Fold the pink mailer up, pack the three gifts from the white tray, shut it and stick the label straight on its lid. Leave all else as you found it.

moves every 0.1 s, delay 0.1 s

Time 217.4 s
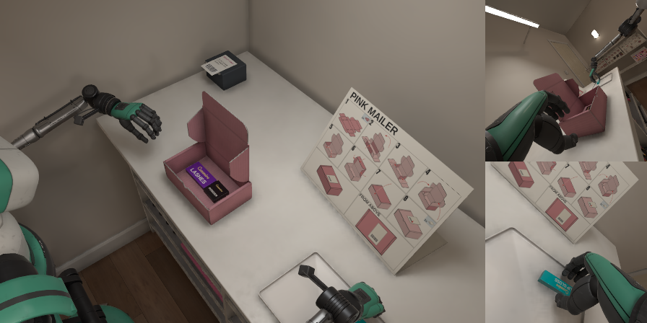C549 R557750350500600500579500562035t515522624i521572625m504573625r487573622l473575609e470695285 L421731477561572466437570535041t515481625i521425626m504425625r488424622l472422609e314726453

Rt500499500i500499500m500499500
Rt500505500i500497500
Rt500499500i500499500m500498500
Rt500504500i500496500m500495500r500496500l500496500
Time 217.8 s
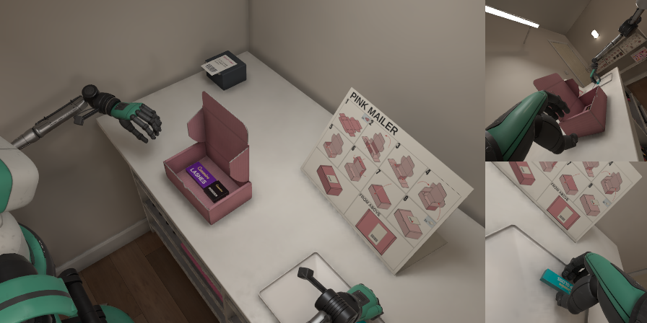C549 R557752350500600500579500562032t515524624i521570625m504572625r487570622l473572609e470696285 L421731477561572466437570535041t515481625i521425626m504425625r488424622l472422609e314726453

Ri500496500
Rt500499500i500499500m500501500
Rt500504499i500497499m500499499
Rt500501500i500499500m500498500
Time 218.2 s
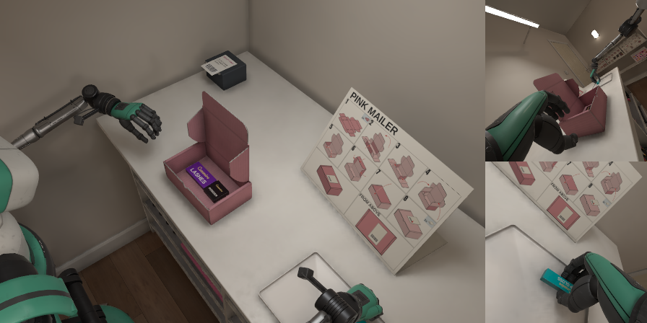C549 R557752350500600500579500562025t515527624i521566625m504568625r487566622l473569609e470696285 L421731477561572466437570535041t515481625i521425626m504425625r488424622l472422609e314726453

Rt500504500i500497500m500498500
Rt501507499i500496499m500498500
Rt501513497i500493498m500497499
Ri500493498r500494500l500494500
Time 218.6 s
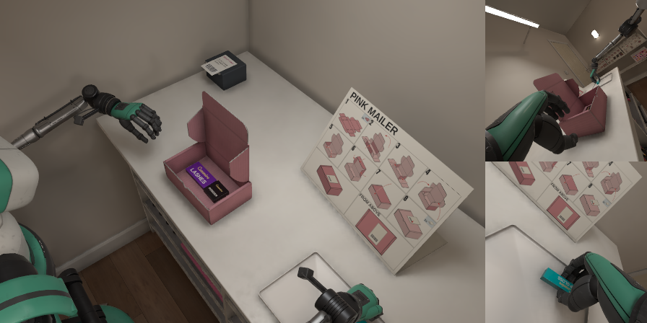C549 R557752350500600500579500562021t515530624i521564625m504567625r487566622l473568609e470696285 L421731477561572466437570535041t515481625i521425626m504425625r488424622l472422609e314726453

Ri499492498m500496499
Rr500497499l500494500
Rt500511497i499491498r500497499
R500497500
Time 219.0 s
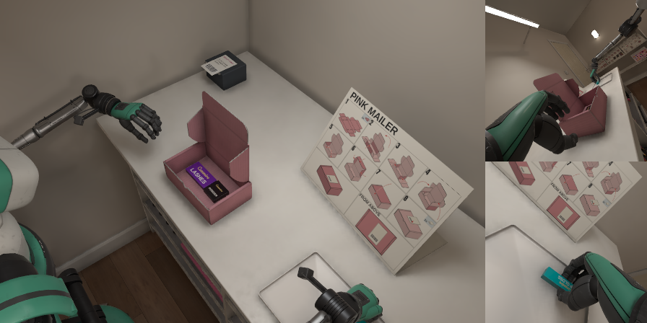C549 R557752350500600500579500562018t516531624i521564625m504564624r487563622l473563609e470696285 L421731477561572466437570535041t515481625i521425626m504425625r488424622l472422609e314726453

R500491500r500499500
R500482500
R500473500e502488498
R500470500
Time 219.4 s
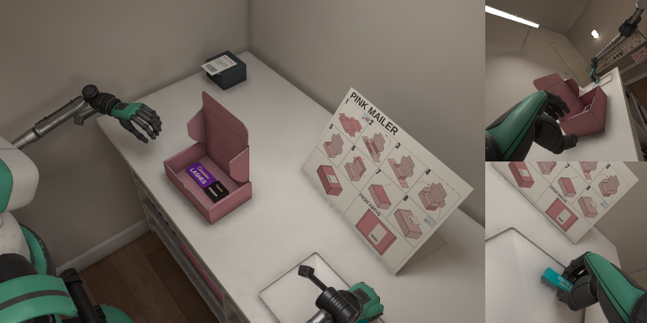C549 R557749350500600500579500562018t516531624i520563625m504564624r487563622l473561609e470695285 L421731477561572466437570535041t515481625i521425626m504425625r488424622l472422609e314726453

R500474500
R500484500499500501500
R500493500t499512496m500499500r501498499
R500498500
